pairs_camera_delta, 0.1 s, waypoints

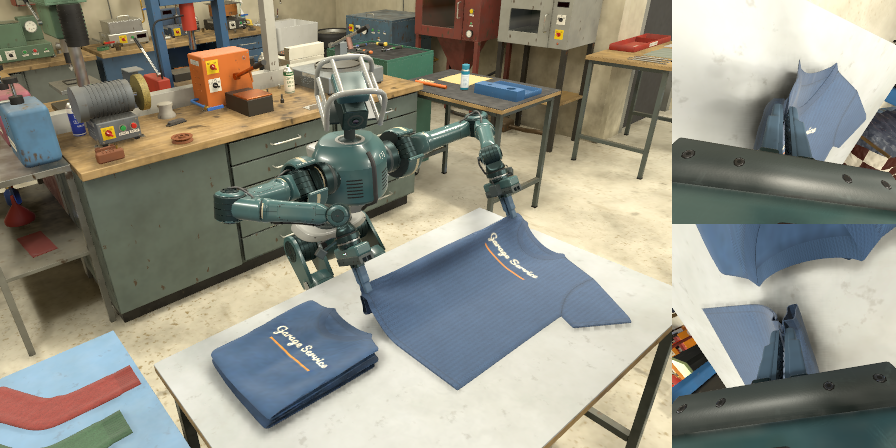R 80 171 1409, 35 94 6, -50 13 85, 4. L 577 -31 1742, 34 94 6, 51 -13 -85, 5. Base. Camera 1724, -4 -88 -48

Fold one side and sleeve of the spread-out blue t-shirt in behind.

R: position x=-4 y=+3 z=+8 rotation rx=-0.3 ry=+0.0 rz=+0.2 grip=-4 | L: position x=-4 y=+3 z=+8 rotation rx=+0.0 ry=+0.1 rz=-0.1 grip=-5 | base forward=+0 left=+0 turn_left=+0.0
